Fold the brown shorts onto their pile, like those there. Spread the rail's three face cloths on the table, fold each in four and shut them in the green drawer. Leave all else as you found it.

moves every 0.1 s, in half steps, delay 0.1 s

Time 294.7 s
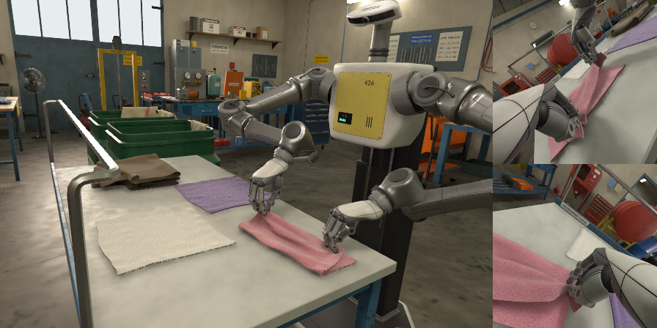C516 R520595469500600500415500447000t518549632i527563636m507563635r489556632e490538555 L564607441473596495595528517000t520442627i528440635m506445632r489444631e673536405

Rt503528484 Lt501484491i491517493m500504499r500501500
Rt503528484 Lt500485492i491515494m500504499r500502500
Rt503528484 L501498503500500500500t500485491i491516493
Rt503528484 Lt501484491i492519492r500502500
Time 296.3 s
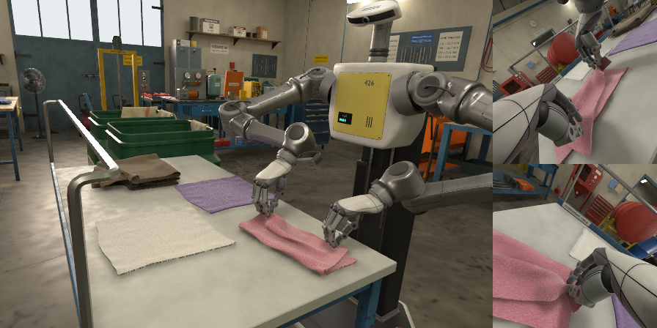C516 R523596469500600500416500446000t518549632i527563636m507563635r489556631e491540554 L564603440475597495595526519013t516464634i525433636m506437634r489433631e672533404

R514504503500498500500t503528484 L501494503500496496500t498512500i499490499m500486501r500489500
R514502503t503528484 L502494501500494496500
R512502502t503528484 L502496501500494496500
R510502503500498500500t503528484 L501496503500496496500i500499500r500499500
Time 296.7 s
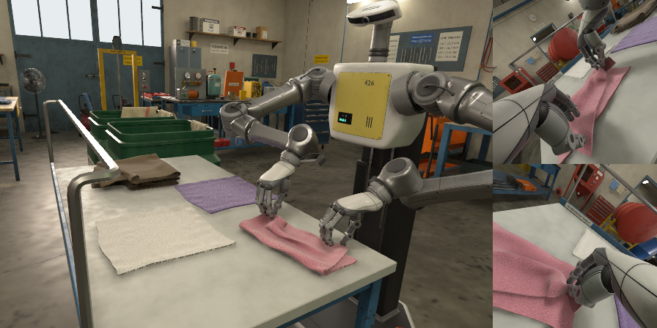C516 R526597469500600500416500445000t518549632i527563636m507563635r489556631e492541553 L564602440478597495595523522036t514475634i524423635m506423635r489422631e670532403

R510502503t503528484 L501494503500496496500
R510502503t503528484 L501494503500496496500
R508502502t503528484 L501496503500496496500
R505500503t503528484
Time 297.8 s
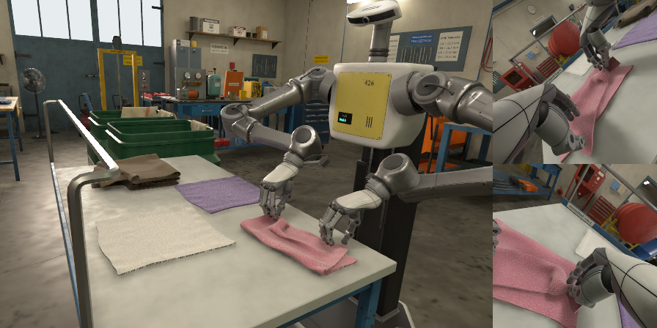C516 R528598469500600500417500444000t518549632i527563636m507563635r489556631e493542553 L564602440482598494595519525037t514476634i525423635m506423635r489422631e668532403

Rt503528484 L505508503
Rt503528484 L505508503
Rt503528484 L504508505502500501500
Rt503528484 L503506504
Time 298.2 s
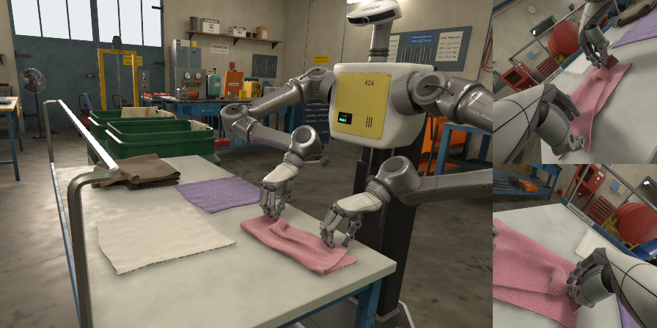C516 R528598469500600500417500444000t518549632i527563636m507563635r489556631e493542553 L565604441482598495595519525037t514476634i525423635m506423635r489422631e669533403

Rt503528484
Rt503528484 L501498503
Rt503528484
Rt503528484
Rt503528484
Rt503528484 L501500503
Rt503528484 L501502503
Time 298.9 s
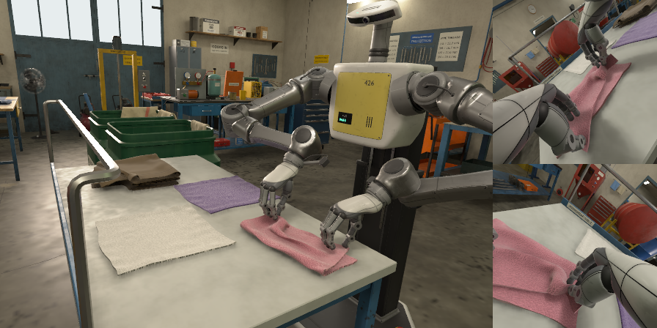C516 R527598469500600500417500444000t518549632i527563636m507563635r489556631e493542553 L565604441481598495595519525037t514476634i525423635m506423635r489422631e669534404

Rt503528484 L499504502
Rt503528484 L499504502
Rt503528484 L499504502
Rt503528484
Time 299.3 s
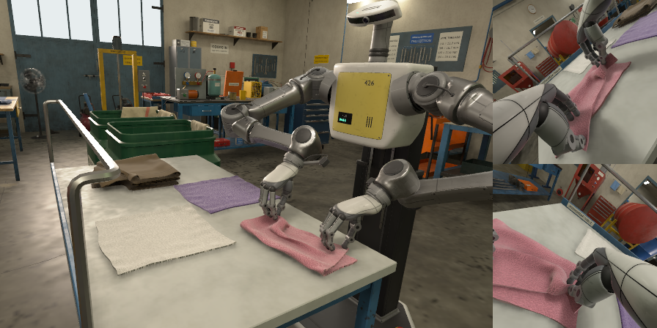C516 R528598469500600500417500444000t518549632i527563636m507563635r489556631e493542553 L565605441481598495595519525036t514476634i525423635m506423635r489422631e669534404

Rt503528484 L499504502
Rt503528484 L502504501
Rt503528484 L504502500498500499500
Rt503528484 L505502498498502499500
Rt503528484 L506502497500504500500
Rt503528484 L509502496500506500500t499503501
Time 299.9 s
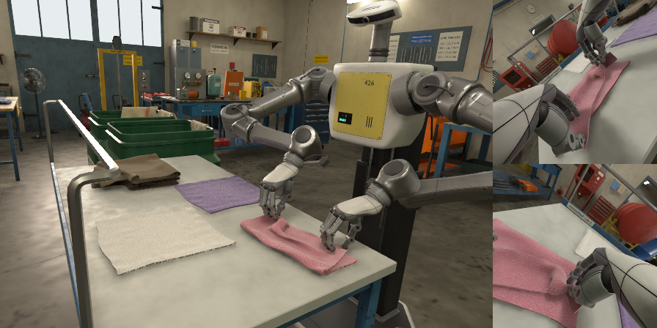C516 R527598469500600500417500444000t518549632i527563636m507563635r489556631e493542553 L565605440482598495595519525035t515474634i525423635m506423635r489422631e669534404

Rt503528484 L512502495500508500500
Rt503528484 L513502493499508502500t499504501
Rt503528484 L513502493499508502500t499505501
Rt503528484 L515504494500508500500
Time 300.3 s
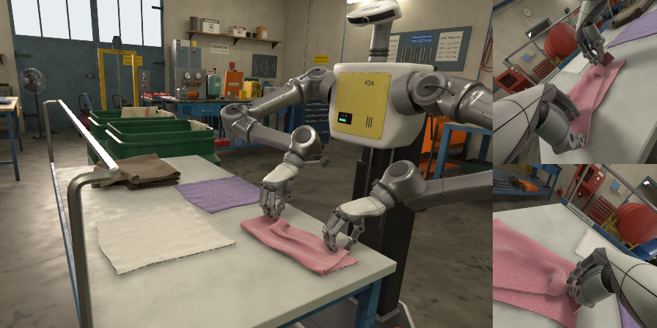C516 R528598469500600500417500444000t518549632i527563636m507563635r489556631e493542553 L567605439481598496596519519034t515473634i525423635m506423635r489422631e673530404

Rt503528484 L515504494500508500500t499506501
Rt503528484 L515504494500508500500
Rt503528484 L515504492500508500500t499507501
Rt503528484 L515504492500508500500t499508501
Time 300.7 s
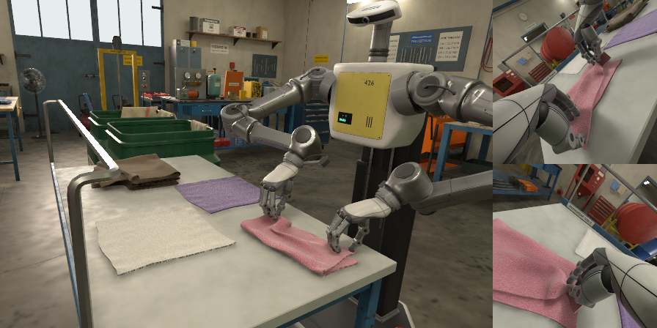C516 R527598469500600500417500444000t518549632i527563636m507563635r489556631e493542553 L570605438481598497597519514034t515473634i525423635m506423635r489422631e676526404

Rt503528484 L513506493500508500500
Rt503528484 L513504493500506500500t499509501
Rt503528484 L512504495500506500500
Rt503528484 L511504497500506500500t498509500
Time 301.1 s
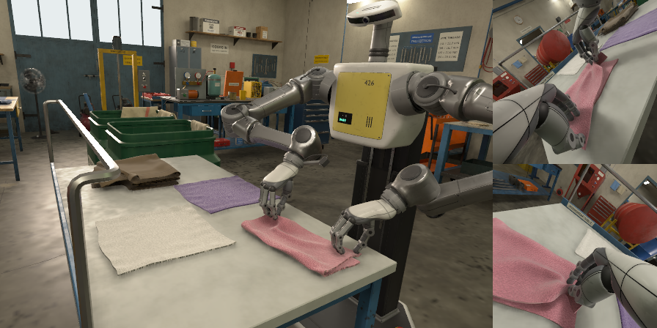C516 R528598469500600500417500444000t518549632i527563636m507563635r489556631e493542553 L572605436481598498598519509034t515473634i525423635m506423635r489422631e677523404

Rt503528484 L509504496500504500500t498509500
Rt503528484 L506504497
Rt503528484 L505504498499502502500t499508501
Rt503528484 Lt499506501r500501500
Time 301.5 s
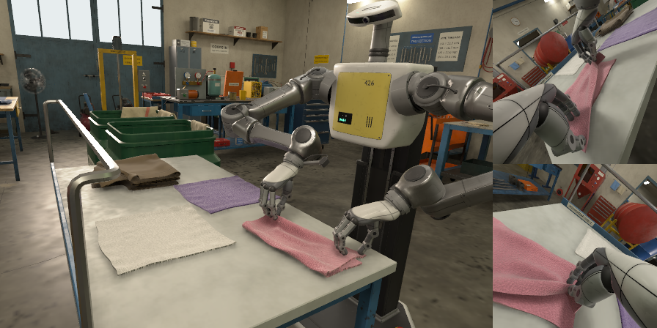C516 R528598469500600500417500444000t518549632i527563636m507563635r489556631e493542553 L573605435481598499598519506037t514476634i525423635m506423635r489422631e679522404

Rt503528484 L502504501500500500500t500498500i500502500m500502500r500504500
Rt503528484 Lt500492499i500505499m500503499r500506500
Rt503528484 Lt500491499i500505499m500503499
Rt503528484 L501504503500500500500t500493499
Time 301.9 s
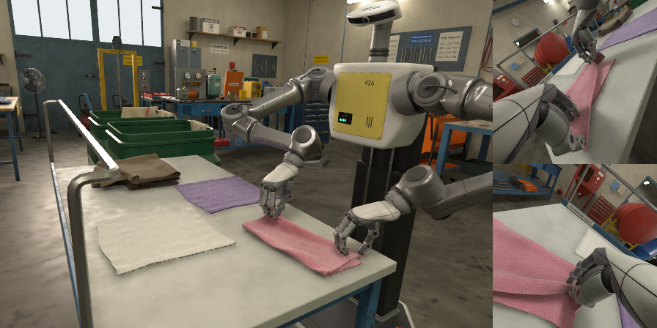C516 R528598469500600500417500444000t518549632i527563636m507563635r489556631e493542552 L574605435482598499598518506030t515472633i525426635m506425635r489427631e679522404

Rt503528484 L501504503500502496500t499500500i500499500m500499500r500498500
Rt503528484 L498504504501502494500t499507501i500496501m500497501r500495500
Rt503528484 L496504503500500491500t498509502i500495501m500496501r500494500
Rt503528484 L499504502500500491500t498510502i500496501
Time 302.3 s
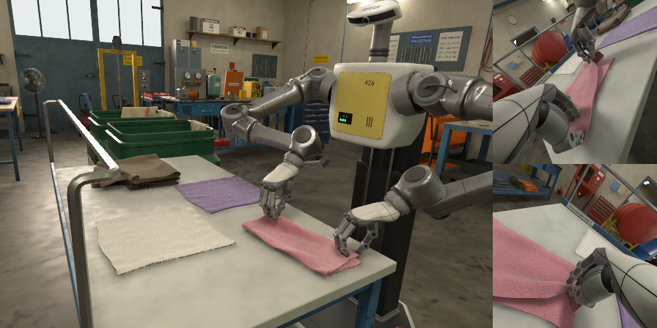C516 R528598469500600500417500444000t518549632i527563636m507563635r489556631e493542553 L573606435485599499599515505028t516469633i525425635m506424635r489425631e676520403

Rt503528484 L501506503501500489500t498510502i500497501
Rt503528484 L501506503500500491500t498511501i500497500m500498500r500499500
Rt503528484 Lt498511501
Rt503528484 L502504501t498511501i501497500
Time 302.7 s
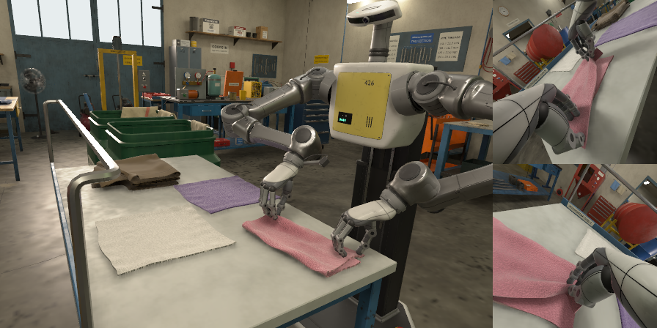C516 R528598469500600500417500444000t518549632i527563636m507563635r489556631e493542553 L573606435490600500599510505033t515472634i524423636m506422635r489422631e674519402

Rt503528484
Rt503528484 L504506502t498509502
Rt503528484
Rt503528484 Lt498509501m501499501
Rt503528484
Rt503528484
Rt503528484 Lt500501500i500502500m500502500r500502500
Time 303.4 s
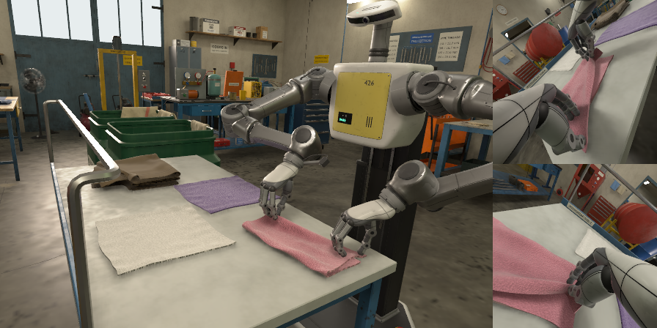C516 R528598469500600500417500444000t518549632i527563636m507563635r489556631e493542553 L573606435491600499599509505037t514476634i525422635m507422635r489422631e673519402

Rt503528484 L502506501500498500500t500494499i499503500r500505500
Rt503528484 Lt501483496i499509498m499505498r500505500
Rt503528484 L499506502t503471491i498515496m499508497r500504500
Rt503528484 Lt503467487i498519494m499510497r500503500
Rt503528484 L499504502t502476490i499516495m500509498r500503500
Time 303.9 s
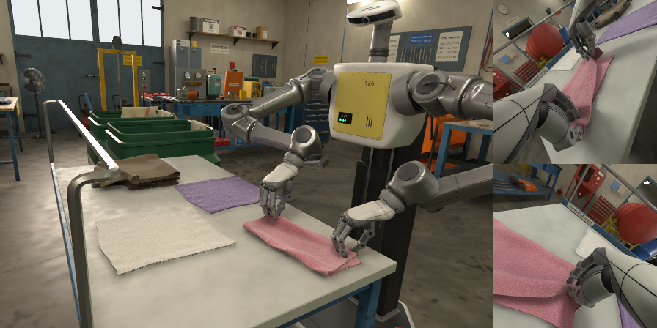C516 R528598469500600500417500444000t518549632i527563636m507563635r489556631e493542553 L573606435491600500599509506001t519450627i523435632m506430633r489428631e673519402

Rt503528484 L501504503499500502500t500487495i499512497m500507499r500504500
Rt503528484 L501504503t498494499m500506500r500504500
Rt503528484 Lt498499500i499508498m500504500r500505500
Rt503528484 L500504500t496521509i501494503m500496503r500501500
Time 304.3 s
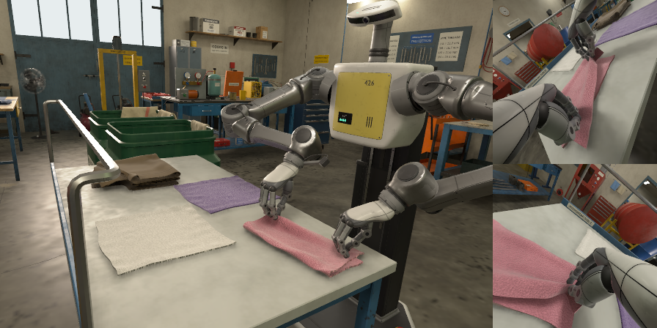C516 R528598469500600500417500444000t518549632i527563636m507563635r489556631e493542553 L572606435490599499599510506000t520445626i523437633m506436633r489433631e673520402

Rt503528484 Lt496519508i501497502m500499502r500502500
Rt503528484 L499506502500500500500i501498502m500500502
Rt503528484 L499506502t499505503i501499502m500501502r500504500
Rt503528484 Li501500502m500502502
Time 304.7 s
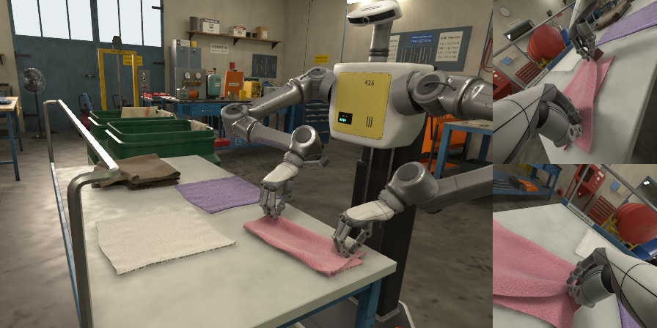C516 R528598469500600500417500444000t518549632i527563636m507563635r489556631e493542553 L572606435489599499599511505004t517457632i524439634m506437634r489435631e673520402

Rt503528484 L500506500500500500500t500501502i501500501m500502501r500504500
Rt503528484 Lt500500501i501502501m500503501r500504500
Rt503528484 L502506501t500499501i501502501m500504501r500504500
Rt503528484 Lt500498501i500502501r500504500
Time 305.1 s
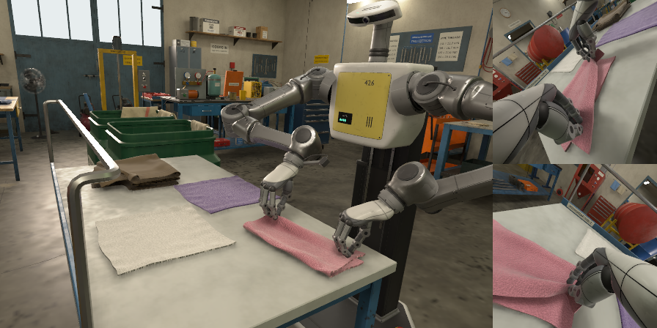C516 R528598469500600500417500444000t518549632i527563636m507563635r489556631e493542553 L572606435489599499599511505000t517456634i525442635m506439635r489440631e673520402

Rt503528484 Li500504500m500505500r500504500
Rt503528484 Lt501496500i500505500m500501500r500504500
Rt503528484 Lt501495500i500505500r500505500
Rt503528484 L504508502t501494499m500502499r500505500
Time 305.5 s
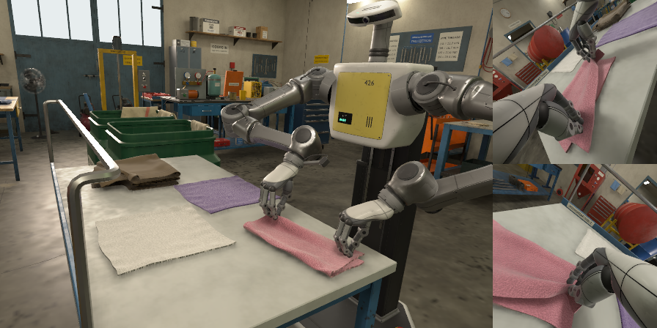C516 R528598469500600500417500444000t518549632i527563636m507563635r489556631e493542553 L571606435489599499599511505000t517455635i525444636m506441636r489444631e673520402

Rt503528484 L504506502t502483493i498510496m500507498
Rt503528484 Lt504469485i496518492m499511495
Rt503528484 Lt505462479i494523489m499513494
Rt503528484 Lt505464480
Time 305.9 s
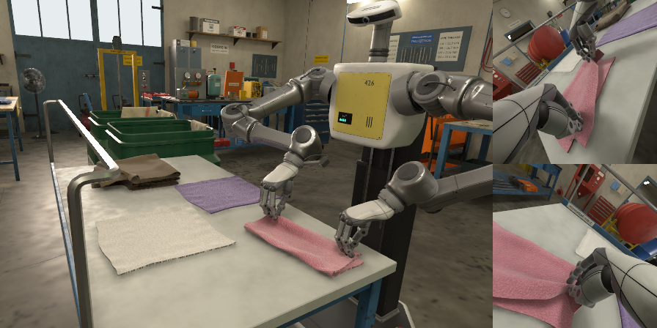C516 R528598469500600500417500444000t518549632i527563636m507563635r489556631e493542552 L572606435489599499599511505000t518451634i521442637m506448633r489448631e673520402

Rt503528484 L503504499500498500500t505465480i498526488
Rt503528484 L502504501t504467481
Rt503528484 Lt504468481i494525488
Rt503528484 Lt504468481
Rt503528484 L503506504t504468481
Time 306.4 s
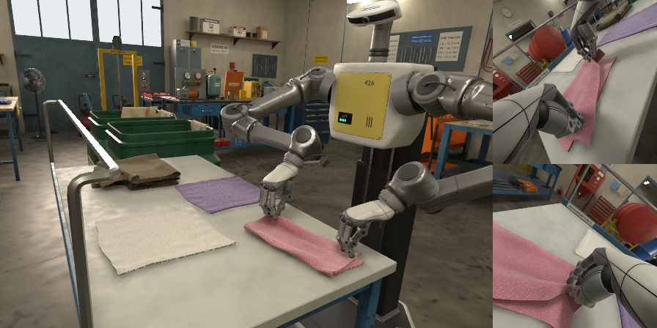C516 R528598469500600500417500444000t518549632i527563636m507563635r489556631e493542553 L572606435488599500599512506000t519448633i526442637m506451631r489448631e674520402

Rt503528484 Lt504468481
Rt503528484 Lt504468481
Rt503528484 Lt504468482
Rt503528484 Lt504468482
Rt503528484 Lt504468481
Rt503528484 Lt504468481
Rt503528484 L501496503500500500500t504468481
Rt503528484 L501494503t504468481
Rt503528484 L501492503t503471484i494523490m500502499r500499500
Rt503528484 L501488503t501486492i497513494m500496501r500495500
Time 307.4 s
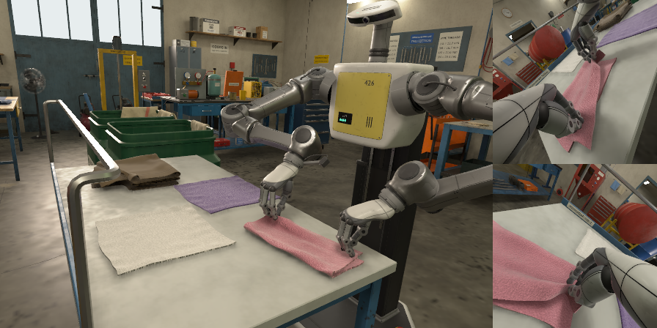C516 R528598469500600500417500444000t518549632i527563636m507563635r489556631e493542553 L572605435488599500599512506000t519448633i526442637m506452631r489448631e674520402

Rt503528484 L501486503t499501499i498503498m501493503
Rt503528484 L503490504499500497500t498512502i499497499m501489504r500491500
Rt503528484 Lt497514502i500492500m501489503r500491500
Rt503528484 L502496505500498500500t497516502i500491500m500484503r500489500
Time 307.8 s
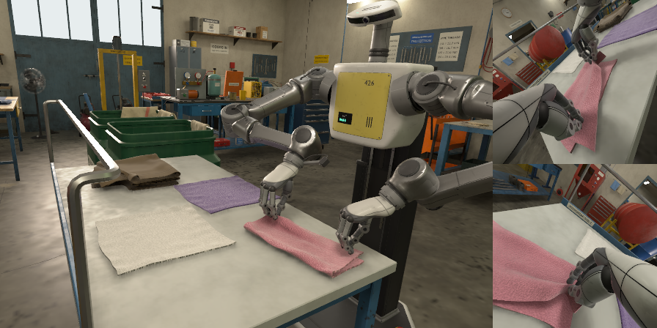C516 R528598469500600500417500444000t518549632i527563636m507563635r489556631e493542553 L572603435489599500599511506000t518453633i526440636m506445633r489441631e673518402

Rt503528484 L502498508t498514501i499489500m500486501r500490500
Rt503528484 L504498509500496500500t498512499i499490499m500487500r500489500
Rt503528484 L503498506t498511499i499490499m500488500r500489500
Rt503528484 L503498506498498499500
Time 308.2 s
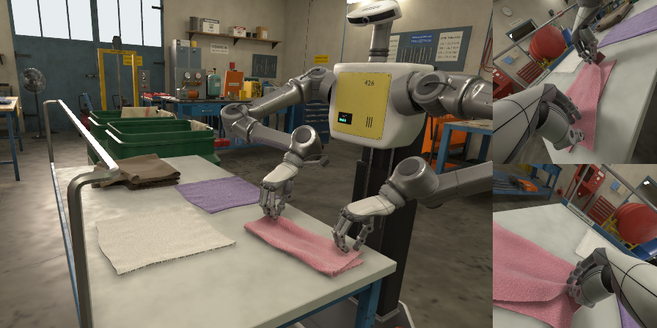C516 R528598469500600500417500444000t518549632i527563636m507563635r489556631e493542553 L572603436489599500599511508027t515470634i525428635m506428635r489428631e674519402

Rt503528484 L502498508498498499500r500495500
Rt503528484 L502498508
Rt503528484 L502496508500498500500
Rt503528484
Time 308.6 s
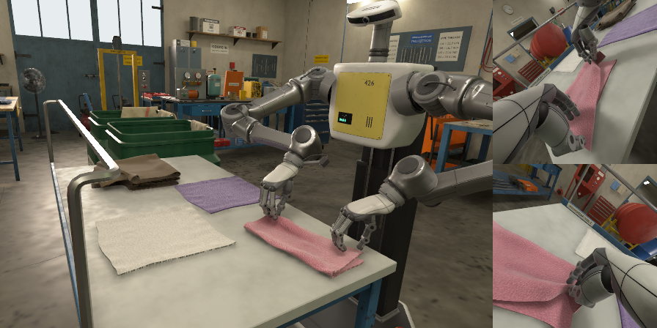C516 R527598469500600500417500444000t518549632i527563636m507563635r489556631e493542553 L573603437490599499599510509038t514476634i525422635m506422635r489421631e674519402

Rt503528484
Rt503528484
Rt503528484
Rt503528484
Rt503528484
Rt503528484 L501500503
Rt503528484 L502502505500498500500
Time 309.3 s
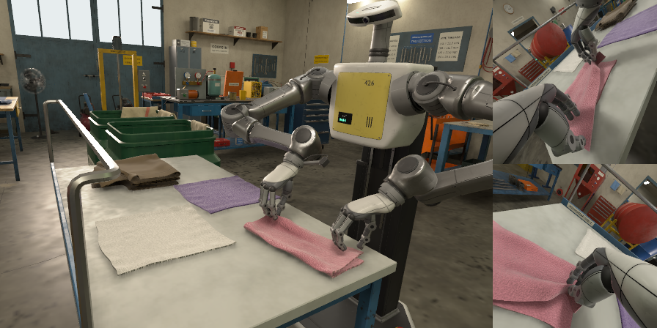C516 R528598469500600500417500444000t518549632i527563636m507563635r489556631e493542553 L573603438490599499599510510038t514476634i525422635m506422635r489421631e674519402

Rt503528484 L502504505
Rt503528484 L502506505
Rt503528484 L503506504499500502500
Rt503528484 L503504504
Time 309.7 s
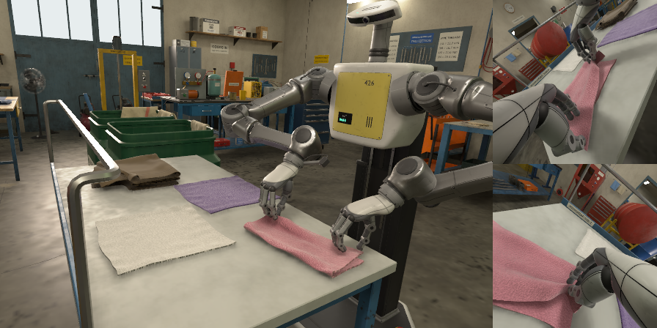C516 R527598469500600500417500444000t518549632i527563636m507563635r489556631e493542553 L573604438489599499599511511038t514476634i525422635m506422635r489421631e674521402

Rt503528484 L503502504
Rt503528484
Rt503528484
Rt503528484
Rt503528484
Rt503528484 L501500503
Rt503528484 L501502503
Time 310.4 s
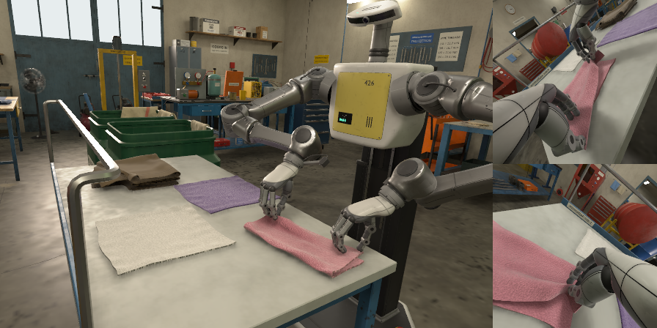C516 R527598469500600500417500444000t518549632i527563636m507563635r489556631e493542553 L573605438489599499599511511038t514476634i525422635m506422635r489421631e674522403

Rt503528484 L501504503
Rt503528484 L501504503
Rt503528484 L499504502
Rt503528484 L499504502
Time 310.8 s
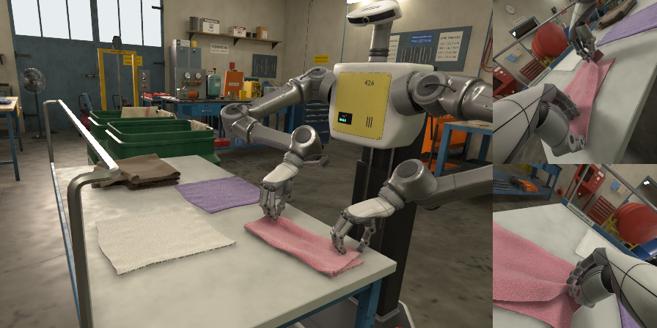C516 R528598469500600500417500444000t518549632i527563636m507563635r489556631e493542553 L573606438489599499599511511038t514476634i525422635m506422635r489421631e674522403

Rt503528484 Lt500501501
Rt503528484 L501504503
Rt503528484
Rt503528484 Li500499501
Rt503528484
Rt503528484 L501504503501498503500
Rt503528484
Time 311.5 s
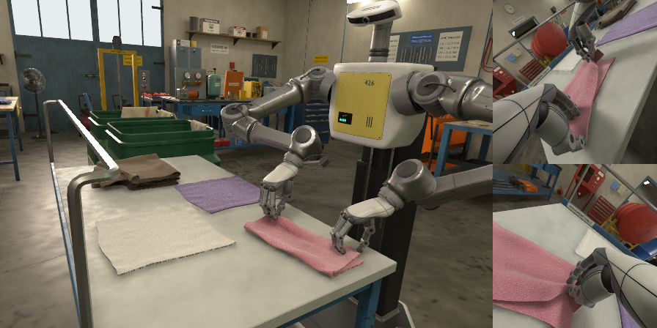C516 R528598469500600500417500444000t518549632i527563636m507563635r489556631e493542553 L573606438489599498599511511038t514476634i525422636m506422635r489421631e674522403

Rt503528484
Rt503528484 Lm500501501
Rt503528484 Li500500499
Rt503528484 L501506503500500504500
Rt503528484 L501506503499500506500
Rt503528484 L501508503499500506500t500501500
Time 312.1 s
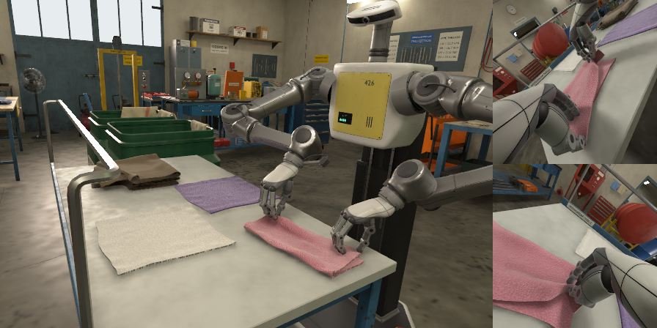C516 R528598469500600500417500444000t518549632i527563636m507563635r489556631e493542553 L573606438487599498599513511038t514477634i525422635m506422636r489421631e675523403

Rt503528484 L501506503
Rt503528484 L501506503501500503500m501499499
Rt503528484 Lm500499499
Rt503528484
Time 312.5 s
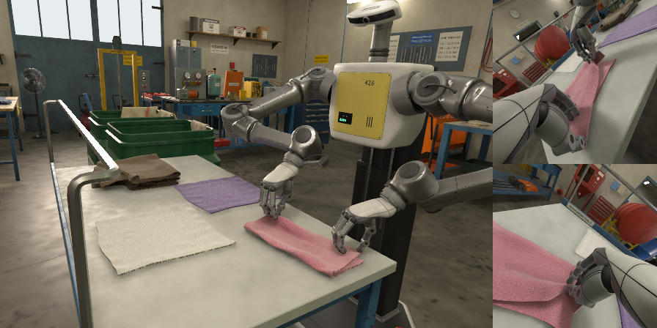C516 R528598469500600500417500444000t518549632i527563636m507563635r489556631e493542553 L573605438485599498598515511039t514477634i525422635m507422635r489421631e676523404

Rt503528484 L501506503501500503500t500498500i500502500m500502500r500503500
Rt503528484 L498506504500500504500t500496500m500501500r500505500
Rt503528484 L496506503499500506500t501483497i499508499m500505499r500505500
Rt503528484 L495504502499500506500t503470491i499515496m500508497r500504500
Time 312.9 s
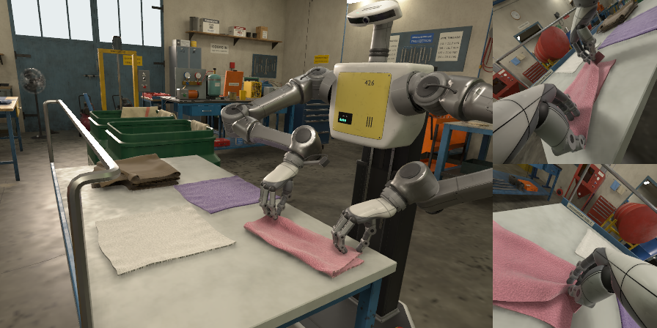C516 R528598469500600500417500444000t518549632i527563636m507563635r489556631e493542553 L573605438484599498598516511035t514475634i525424635m507423635r489425631e676524404

Rt503528484 L495504502501500507500t504465487i498520495m500511497r500503500
Rt503528484 L495502502501498507500t502475489i499516495m500510497r500504500
Rt503528484 L496500503499500506500t500484493i499512496m499509498r500505500
Rt503528484 L496502503499500506500t500486494i499513496m499507499r500505500
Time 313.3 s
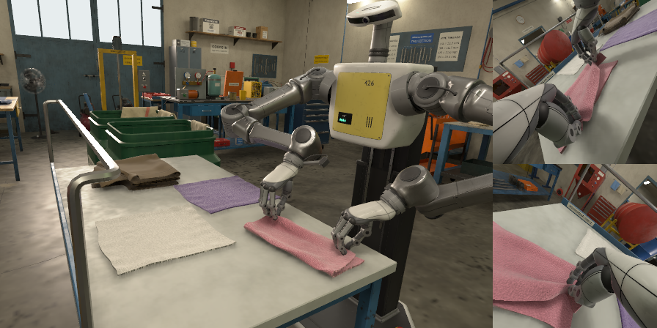C516 R528598469500600500417500444000t518549632i527563636m507563635r489556631e493542553 L572606438480598498597521511000t519451628i524434633m506434632r489430631e678527405

Rt503528484 L496504503499500506500t500490496i499512497m500505500r500505500
Rt503528484 L497506501t499494498i499511497r500504500
Rt503528484 Lt498499501i499507499m500501501r500504500
Rt503528484 Lt498503502i499505499m500500501
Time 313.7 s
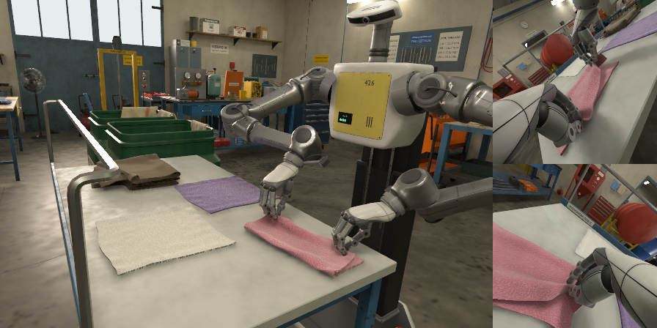C516 R528598469500600500417500444000t518549632i527563636m507563635r489556631e493542553 L571607438476597497597524511000t519451629i524435634m506437633r489435631e679529406

Rt503528484 Lt498505503i500503500m500499502r500503500
Rt503528484 Lt498506503i500502500r500503500
Rt503528484 Lt498507503i500501500
Rt503528484 Lt498503502i500503500m500500501r500503500
Rt503528484 Lt499502501i500503499
Rt503528484 Lt499499500i499505499m500501501
Rt503528484 Lt499498499i499506498m500502500r500502499
Rt503528484 Lt499497499
Rt503528484 Lt499497499r500502499
Rt503528484 Lt499497499r500502500
Rt503528484 Lt499497499
Rt503528484 Lt499497499
